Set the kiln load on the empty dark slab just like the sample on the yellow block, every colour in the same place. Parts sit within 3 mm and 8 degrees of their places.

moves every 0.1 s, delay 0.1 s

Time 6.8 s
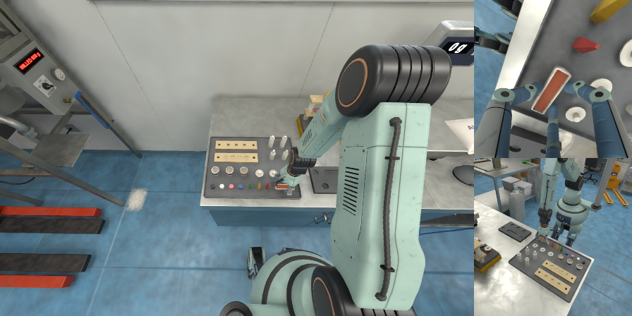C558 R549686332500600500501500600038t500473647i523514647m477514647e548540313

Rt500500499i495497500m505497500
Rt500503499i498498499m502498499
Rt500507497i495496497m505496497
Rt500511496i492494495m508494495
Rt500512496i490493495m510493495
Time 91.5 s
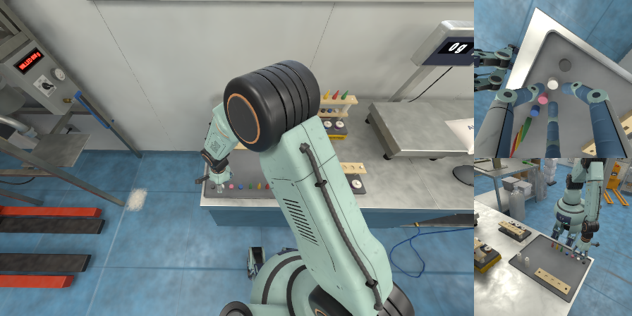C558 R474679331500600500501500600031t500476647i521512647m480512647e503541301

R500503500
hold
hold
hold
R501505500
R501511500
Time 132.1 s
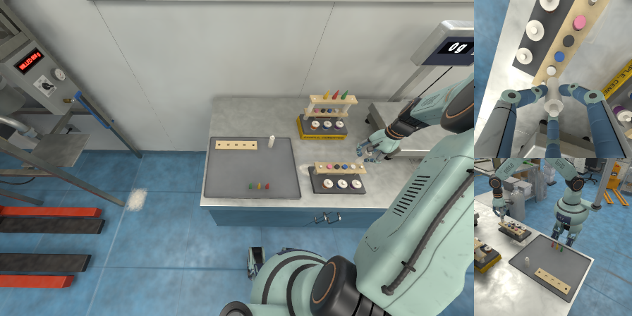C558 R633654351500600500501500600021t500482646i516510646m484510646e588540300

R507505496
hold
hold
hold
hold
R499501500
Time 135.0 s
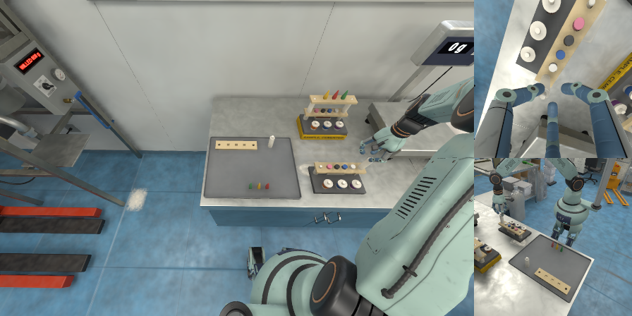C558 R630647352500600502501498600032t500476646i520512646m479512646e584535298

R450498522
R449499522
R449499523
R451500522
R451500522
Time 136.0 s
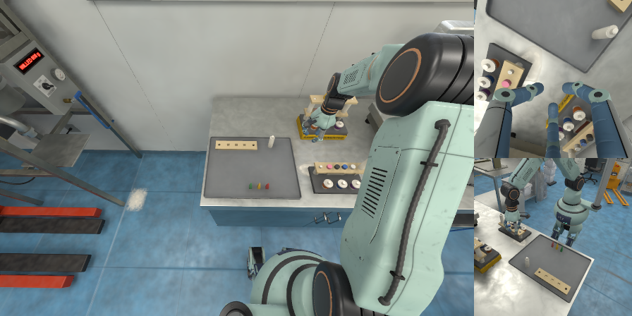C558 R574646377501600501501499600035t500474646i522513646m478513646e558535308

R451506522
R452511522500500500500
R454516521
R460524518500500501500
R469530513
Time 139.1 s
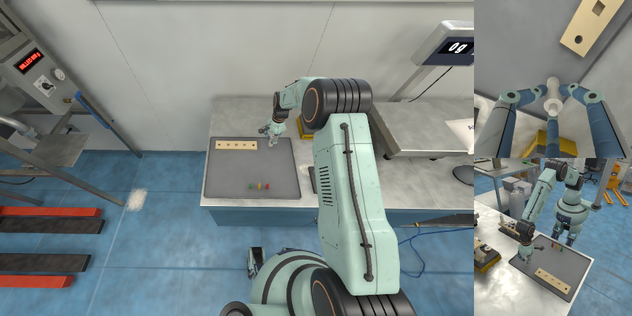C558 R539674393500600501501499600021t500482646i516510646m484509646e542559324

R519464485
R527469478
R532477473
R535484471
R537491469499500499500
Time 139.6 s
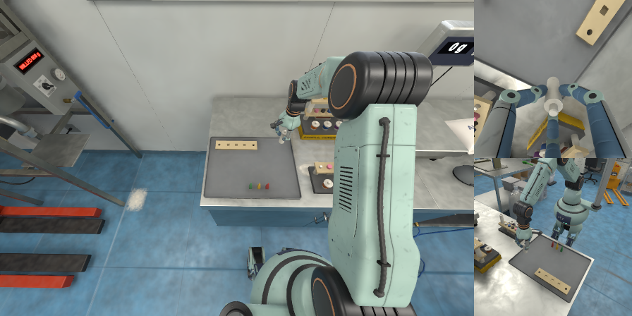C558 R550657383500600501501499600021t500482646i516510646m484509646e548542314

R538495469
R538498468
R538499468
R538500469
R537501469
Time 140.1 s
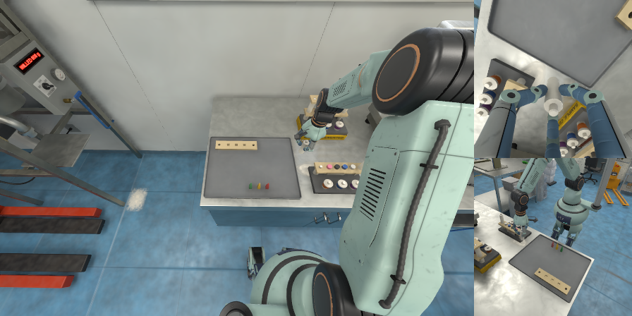C558 R571654366500600501501499600021t500482646i516510646m484509646e557532305

R535502470
R531502475
R523503481
R514504489
R506502495
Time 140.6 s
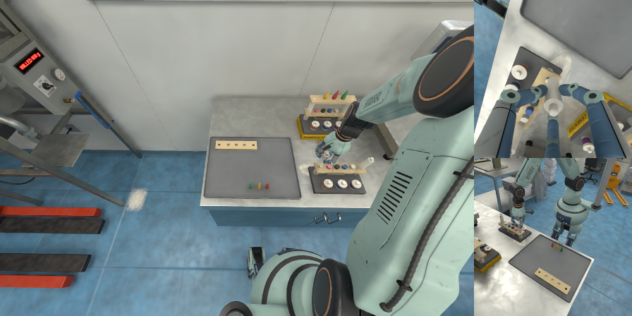C558 R589656351500600501501499600021t500482646i516510646m484509646e565528299

hold
hold
R500500500
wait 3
R500502499
R500504498500500501500
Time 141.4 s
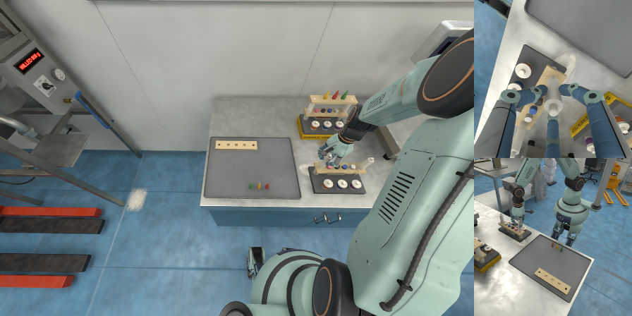C558 R590656350501600500501500600021t500482646i516510646m484509646e566528299

R500505499
R500505500
R500504500
R500504500
R500504500
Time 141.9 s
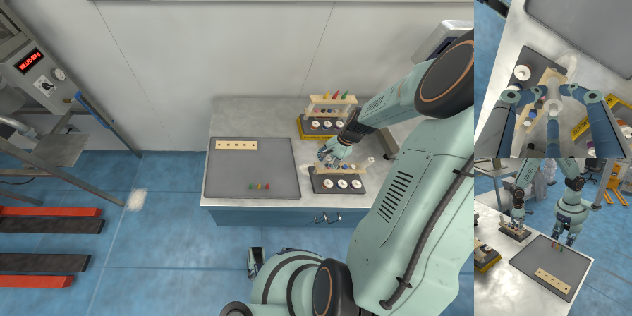C558 R590659349500600500501500600021t500482646i516510646m484509646e567529300

R500504500
R500504500
R500504500
R500503500
hold
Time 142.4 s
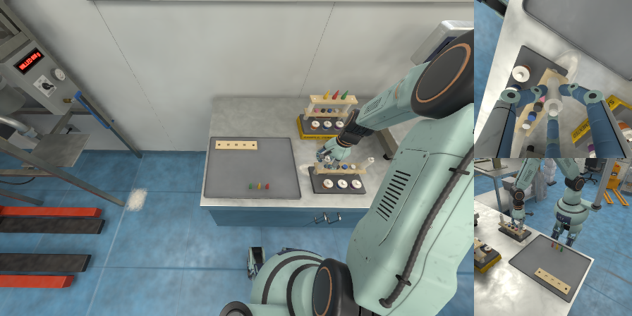C558 R590661349500600500501500600021t500482646i516510646m484509646e568531301

hold
Rt500504498i494496497m506497497
R500500500t500501500i499500500m501500500
Rt500498500i502501500m498501500
R500499500t500496500i503502500m497502500
R500492500t500496500i503502500m497502500
R499482500
R494472502t500498500i502501500m497501500
R487467506i502501500m498501500
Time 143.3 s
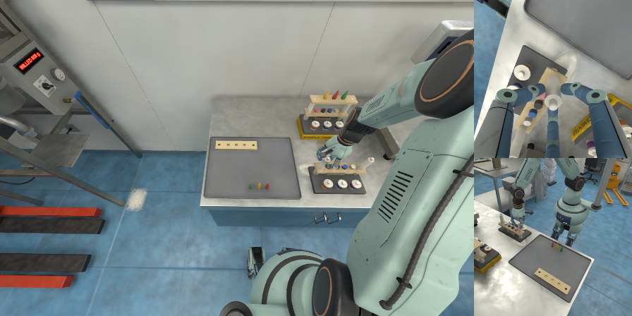C558 R590657349500600501501499600030t500477646i520512647m481511646e567529299

R473477514t500499500
R460490520t500494500i506503500m495503500
R453497522t500482500i515508500m485509500
R453498522t500471500i525514500m475515500
R453499521
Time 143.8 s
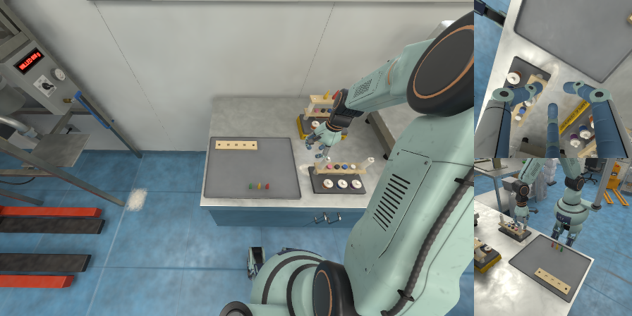C558 R574647357500600500501500600044t500469646i526515647m474515647e557525297

R454499522
R453500522
R453501521
R453501522
R453500522
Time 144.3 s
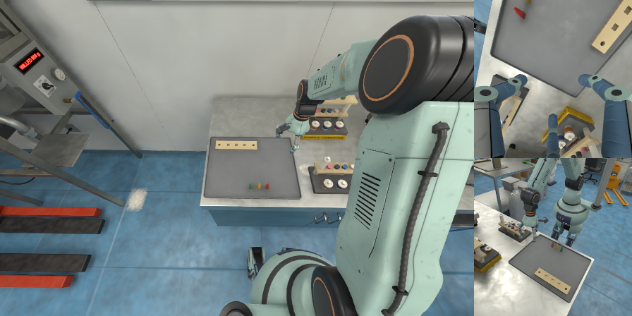C558 R548647369500600500501500600092t500446646i547527647m453527646e546529303

R454500521
R454501521
R454503521
R454506521
R455510521
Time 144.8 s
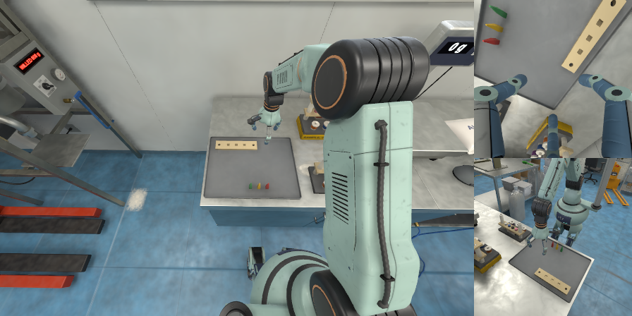C558 R522647381500600500502500600092t500446646i547527647m453527646e534537310

R455516521
R459524519
R464530517
R471537514
R478543510
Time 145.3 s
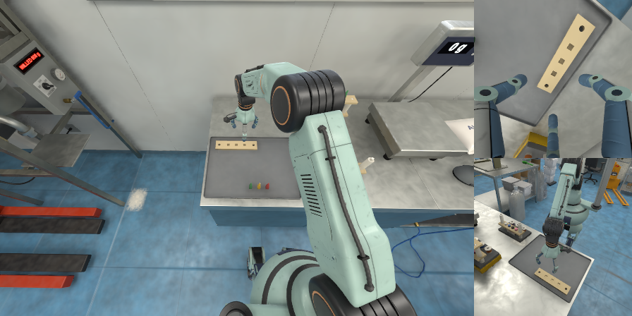C558 R499657392500600500502500600092t500446646i547527647m453527646e522555319

R485545506
R492542504
R497532502
R499522501
R500510500
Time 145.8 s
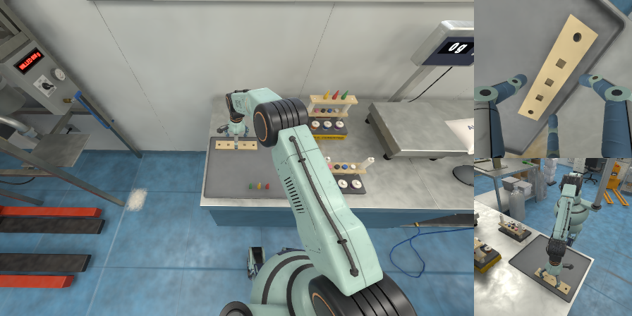C558 R491679395500600500501500600092t500446646i547527647m453527646e517574325

hold
hold
hold
hold
R501506500
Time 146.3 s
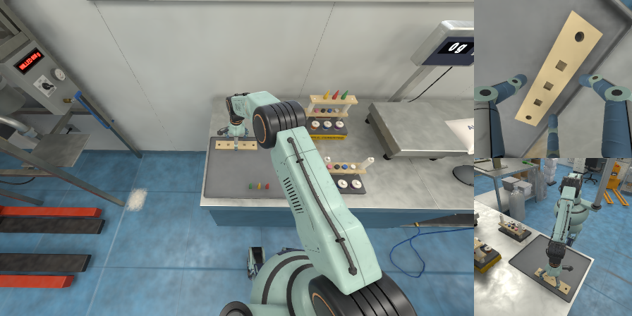C558 R491682395500600501501499600092t500446646i547527647m453527646e516575325

R502511501500500499500
R501513501
R500513500t500506500i496498500m504497500
R500511500
R501509500i496498500m504497500
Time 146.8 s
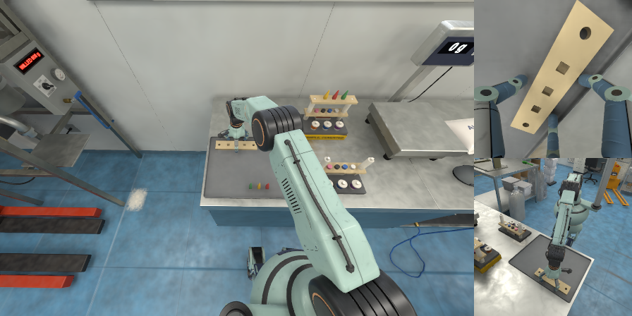C558 R491688396500600500501500600088t500449646i545526647m455526646e516580326

Rt500505500i495498500m505498500
R500505499499500500500t500505500i495498500m505498500
R500505499t500505500
Rt500500501i495498500
Rt500499500
Rm505497500
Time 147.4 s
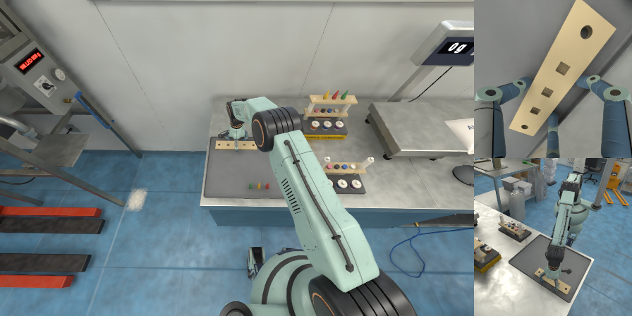C558 R491688396500600501501499600079t500454647i542524646m458524646e516581327

Ri495497500m500500501
hold
hold
hold
Ri496498500
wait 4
Rt500503500m504498500
Rt500508499i490494499m511494499
Rt500514498i483490497m518490497
Rt500514498i482489497m518490497
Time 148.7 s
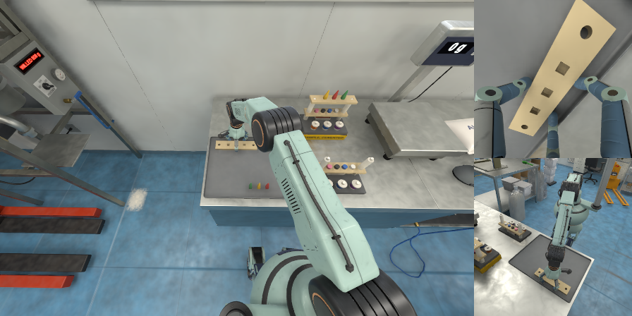C558 R491688396500600501501499600073t500455646i537522646m461522646e516581326

Rt500517497i484489496m514490497
Ri489489497m509490498
Ri491488497m507489498
Ri492487497
hold
Ri493486497m506488498
hold
R500504499i494486497m505487498
R500500499
R500494499
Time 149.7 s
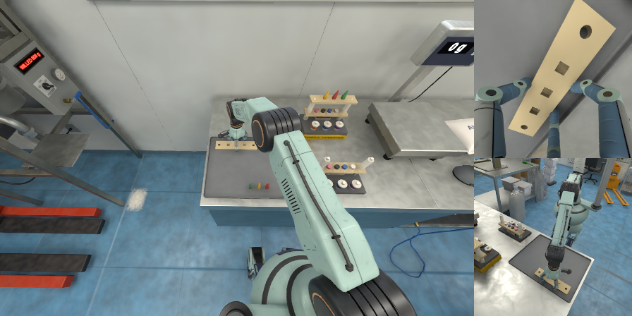C558 R491688396500600500501500600063t500455646i531520645m469521645e516581326

R500485500i495486497m504487498
R501475500
R502467499
R504461499i496486498m503488498
R509457498
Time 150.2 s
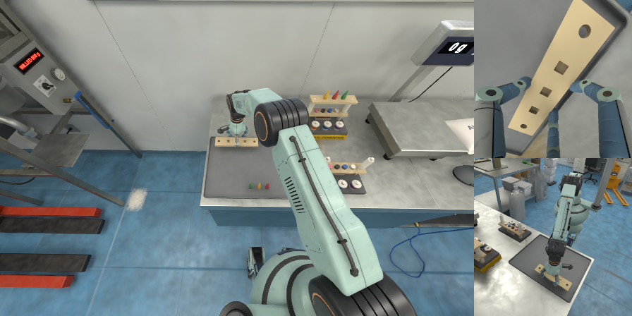C558 R492676395500600501501499600064t500454647i531519645m468519646e517573325

R515454495
R522454492
R528458490
R536464488
R541471486
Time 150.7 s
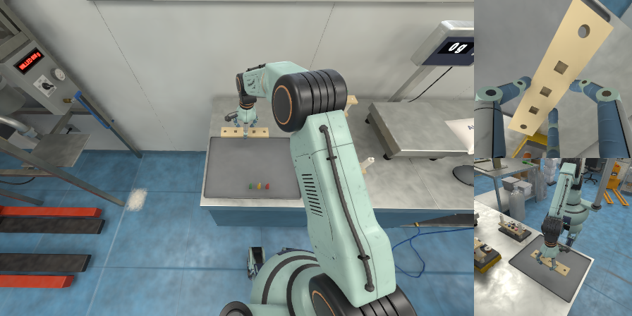C558 R503653392500600501501499600064t500454647i531519646m468519646e524553319

R547479484
R548487483
R549493483
R550496482
R551498482
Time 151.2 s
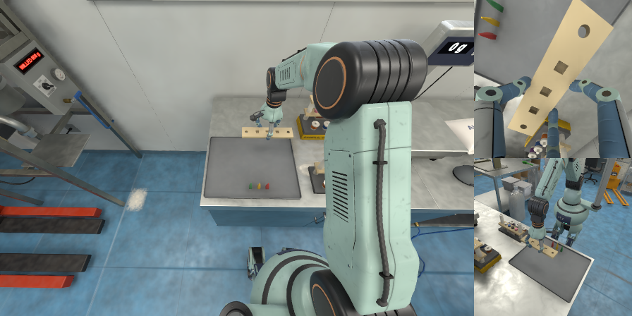C558 R529645382500600501501499600064t500454647i531519646m468519646e537537311

R551498482
R550499483
R549499483
R550499482
R550499482
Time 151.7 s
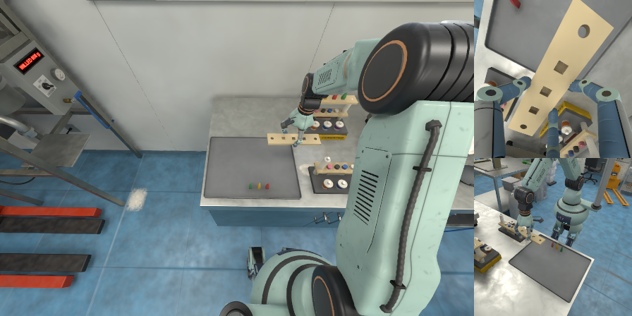C558 R557645373500600501501499600064t500454647i531519646m468519646e549531305

R551498482
R550499482
R549499482
R550499482
R551499482
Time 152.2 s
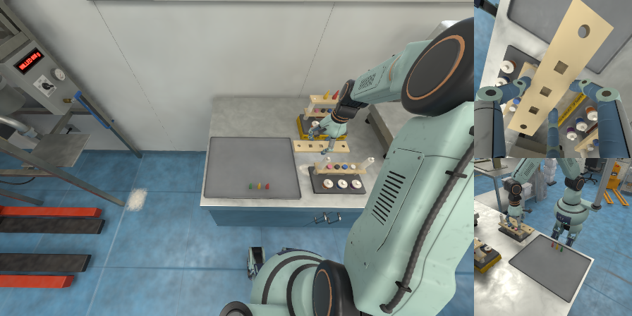C558 R585645363500600500501500600064t500454647i531519646m468519646e561528300

R550499483
R546500484
R542502485
R531504488
R519504493
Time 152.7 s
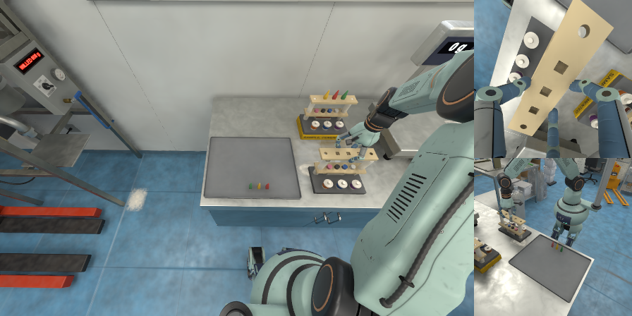C558 R610646354500600500501500600064t500453647i531519646m468519646e573529297

R508502497
hold
R500499500500500499500
hold
hold
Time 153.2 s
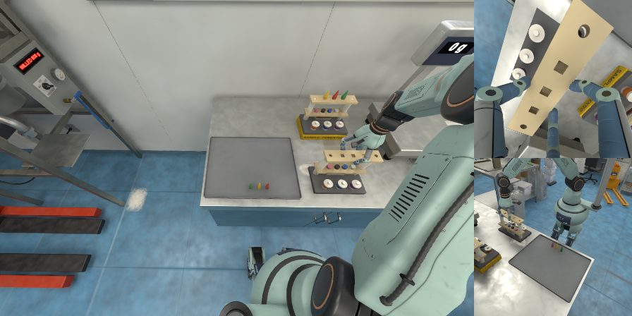C558 R614647353501600500501500600064t500454647i531519646m468519646e576530297

hold
R500501500i495487497m502488498
R501503500500500501500
R501504500
R500504500
R500503500
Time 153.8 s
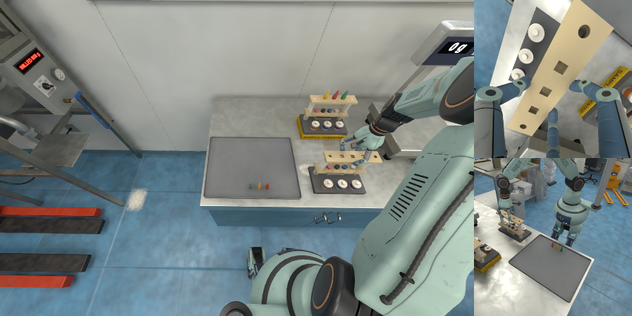C558 R614649353500600500501500600064t500453647i531519646m468519646e577531298

R500503500
R500503500
R500504499
R500504499
R500503500
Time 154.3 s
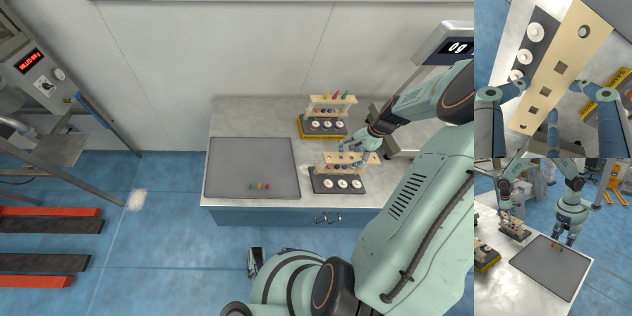C558 R614651353500600500501500600064t500453647i531519646m468519646e577532299

R499501500
hold
R500499500
hold
R500500500t500514498i496490498m502492499
Rt500505500i499497500m501497500
R500499500t500499500i501501500m499501500
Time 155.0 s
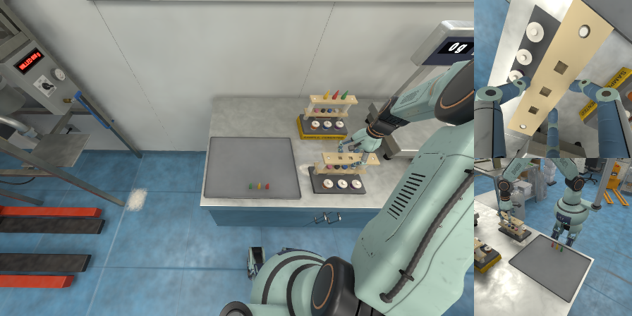C558 R614652353500600500501500600065t500453647i531519646m467519646e578533299

Rt500497500i503501500m497501500
Rt500495500i505502500m495502500
Rt500493500i514506500m488506500
R500498499
R498491499t500501499i508504500m493504500
R493483499
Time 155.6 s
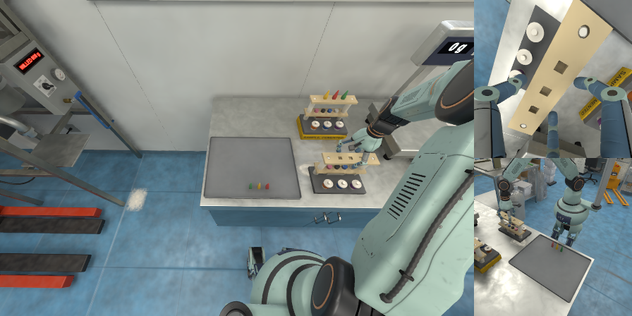C558 R614651353500600500501500600085t500445647i542524646m458524646e577533299

R477482496t500504500
R460486493t500506500i495497500m506497500
R450491490t500512500i490494500m511494500
R448495489t500512500i490494500
R447498489t500512500i490494500m510494500
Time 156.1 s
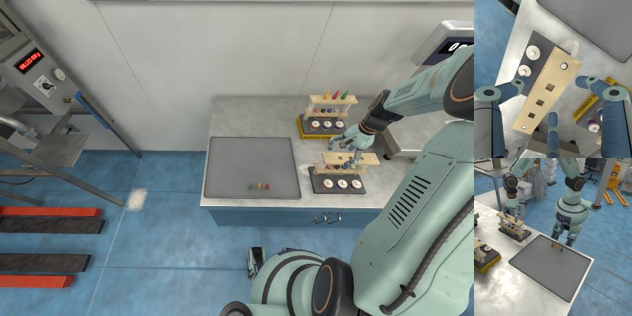C558 R601644350500600501501499600081t500451646i542524646m458524646e568524293

R446500490t500512500i490494500m510494500
R447500490t500512500i490494500m510494500
R446500489t500512500i490494500m510494500
R447499489t500502500i498499500m501499500
R446499489t500504498i494496498m506497498
